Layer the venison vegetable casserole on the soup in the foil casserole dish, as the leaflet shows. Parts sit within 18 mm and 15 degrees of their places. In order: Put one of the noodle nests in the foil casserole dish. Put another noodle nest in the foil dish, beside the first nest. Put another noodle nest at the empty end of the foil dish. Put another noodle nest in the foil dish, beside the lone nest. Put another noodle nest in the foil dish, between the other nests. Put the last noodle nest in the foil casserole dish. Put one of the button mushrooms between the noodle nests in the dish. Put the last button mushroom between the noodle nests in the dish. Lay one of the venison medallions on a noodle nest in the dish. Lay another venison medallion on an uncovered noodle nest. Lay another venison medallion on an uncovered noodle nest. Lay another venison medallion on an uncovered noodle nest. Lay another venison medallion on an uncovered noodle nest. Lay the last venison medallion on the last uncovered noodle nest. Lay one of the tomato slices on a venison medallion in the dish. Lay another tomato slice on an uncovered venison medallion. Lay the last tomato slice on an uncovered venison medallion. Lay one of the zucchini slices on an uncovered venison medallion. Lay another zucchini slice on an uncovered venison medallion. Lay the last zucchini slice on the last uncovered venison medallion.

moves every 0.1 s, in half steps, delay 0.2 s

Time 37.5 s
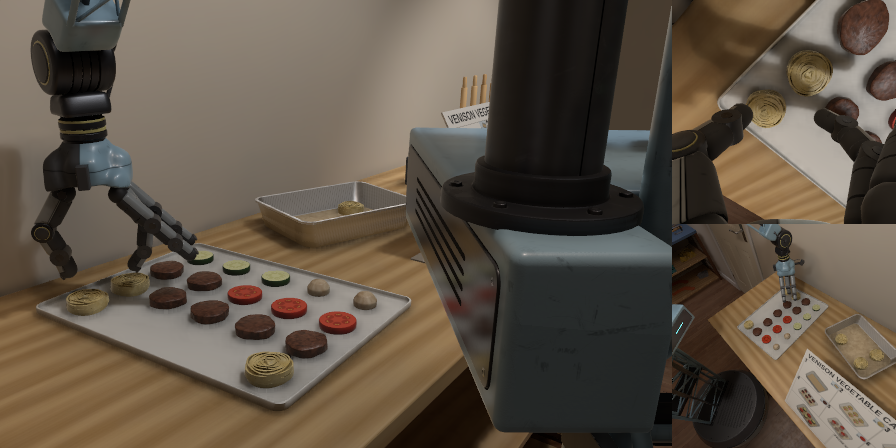C518 R416583458503600501597497524068t500453676i530623658m500544678r470623658e472435396

hold
hold
R500518500t500502500m500498500
R500534502t500505500m500495500
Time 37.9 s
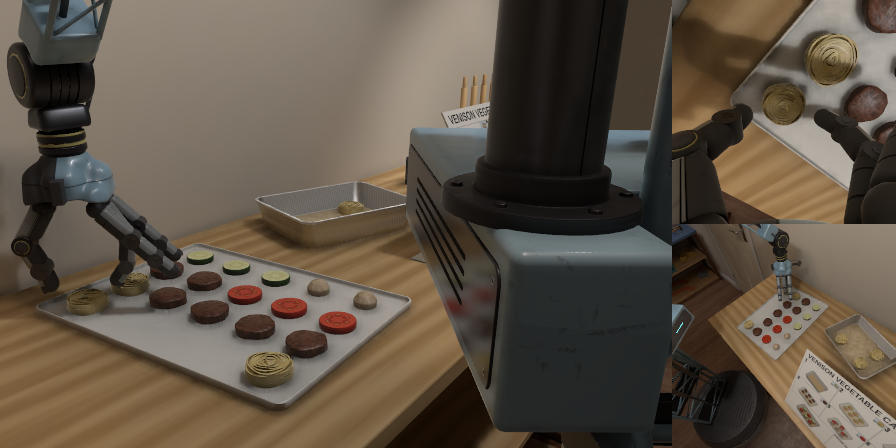C518 R411587453504600501599496516068t500453676i530623658m500544678r470623658e469438393

R502538502t500509500m500492500
R500524502t500511500m500490500
Rt500503499i500501499m500496499r500501499
R500502500t500502499i500498502m500496499r500498502
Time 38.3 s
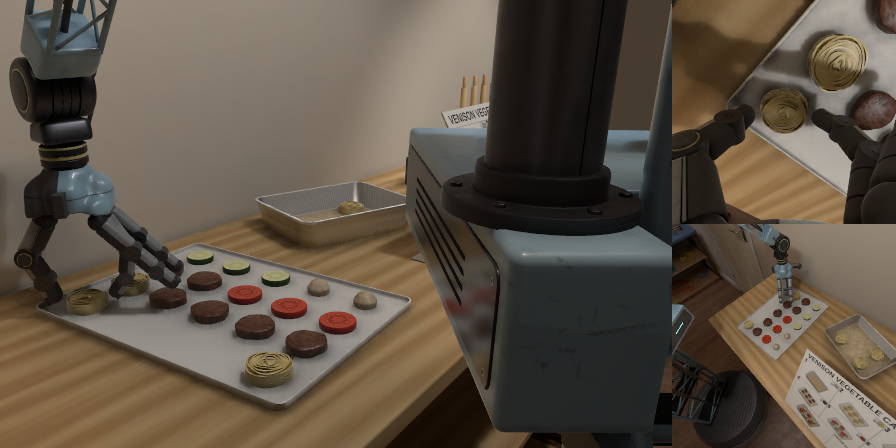C518 R411592453504600501599496516060t500457676i530623658m500540678r470623658e468442395

Rt500503499i500497503m500495499r500497503
Ri500497503r500497503
Ri500497502r500497502
R500496500
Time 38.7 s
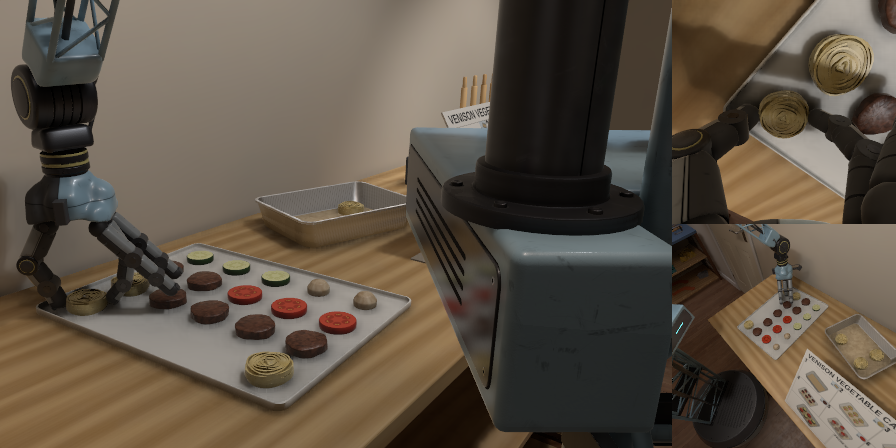C518 R411593453504600501599496516052t500461676i530621661m500536677r470621661e468443395

R500486500i500499500r500499500
R503464503
R508442510
R526434535498502502500
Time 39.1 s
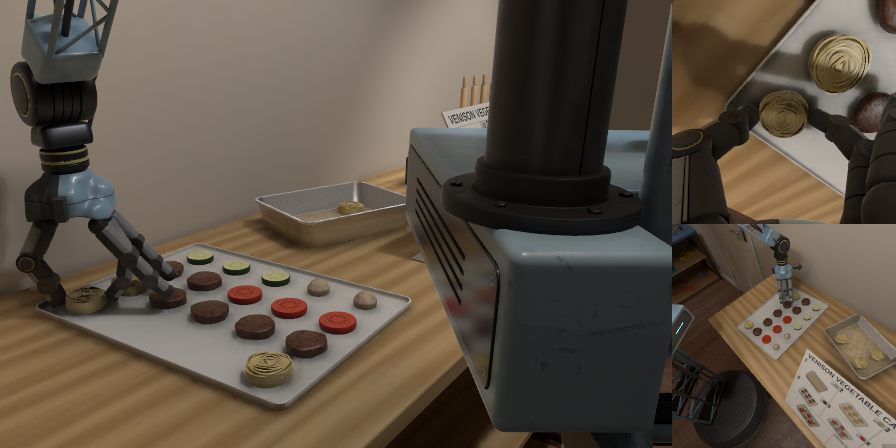C518 R411592453504600501599496516052t500461676i530613667m500536678r470613667e468442395

R544438560498504502500
R559458581498506500500
R563476588500506500500
R564488592500506500500
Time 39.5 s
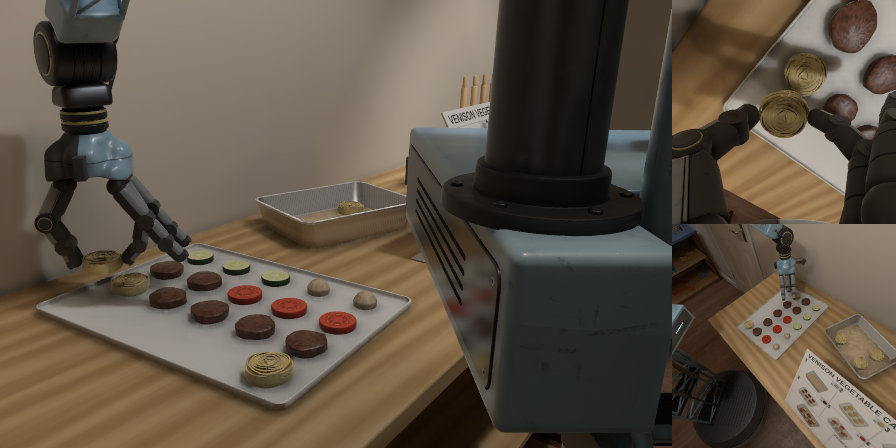C518 R417579462502600501599498515052t500461676i530612668m500536678r470612668e473434397

R566492594500506500500
R568496593500506502500
R568498591500506502500
R566496592
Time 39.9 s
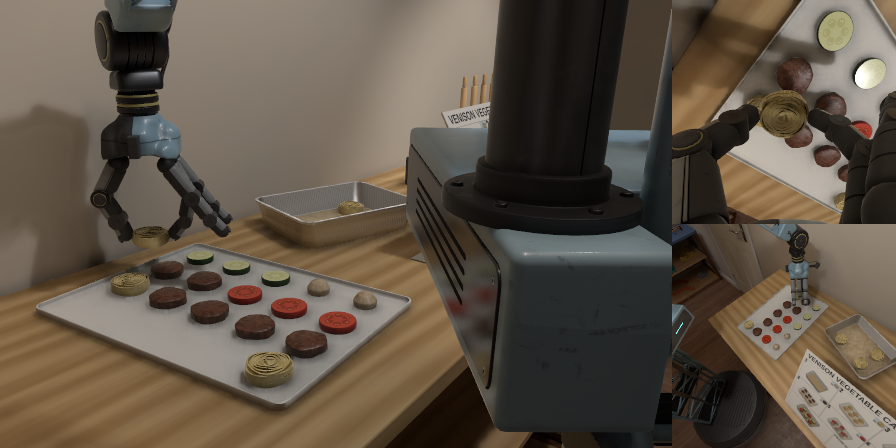C518 R430577480502600500599498510052t500461676i530612668m500536678r470612668e480433408

R566494592500504502500
R566496592500506502500
R566496592500506502500
R565496590500506500500
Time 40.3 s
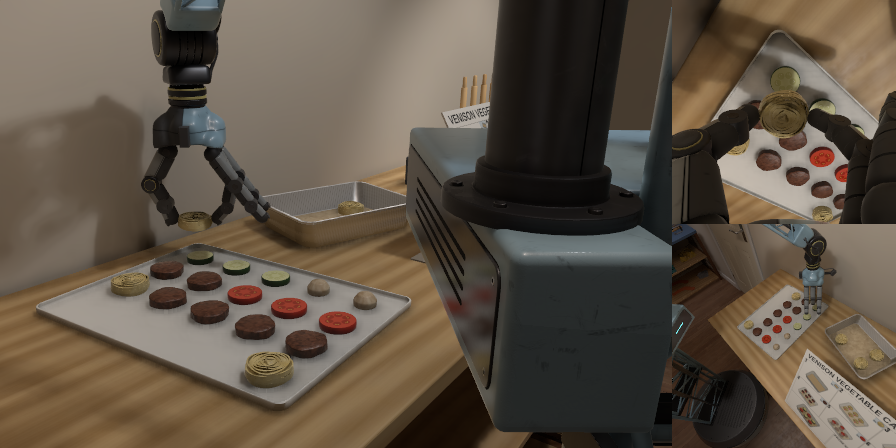C518 R442576497501600500600499508052t500461676i530612668m500536678r470612668e487434419

R566496592500506502500
R566496592500506502500
R566496592
R565494590500504502500
